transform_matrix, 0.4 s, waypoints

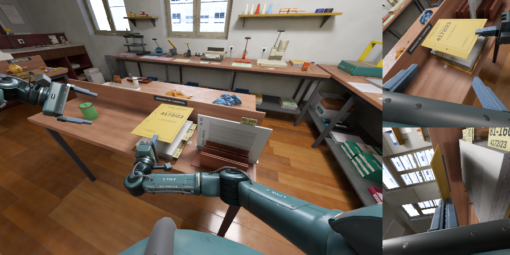R 561 67 112, 97 -25 2, 1 -4 -100, 2. L 637 302 243, 31 -76 -58, -82 9 -56, 110. Base. Head -10 38. Camera 114 -15 506, 78 -14 -62, -17 -99 0
right matrix: -0.250 0.008 0.968 0.561 -0.968 -0.035 -0.249 0.067 0.032 -0.999 0.016 0.112; gripper: 0.002
left matrix: -0.473 -0.824 0.311 0.637 -0.650 0.088 -0.755 0.302 0.595 -0.559 -0.577 0.243; gripper: 0.110
base: 0.000 0.000 0.000
head: -0.172 0.665

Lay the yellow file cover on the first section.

right matrix: -0.269 0.004 0.963 0.558 -0.963 -0.010 -0.269 0.073 0.009 -1.000 0.006 0.066; gripper: 0.000
left matrix: -0.473 -0.824 0.310 0.637 -0.649 0.088 -0.755 0.302 0.595 -0.559 -0.577 0.243
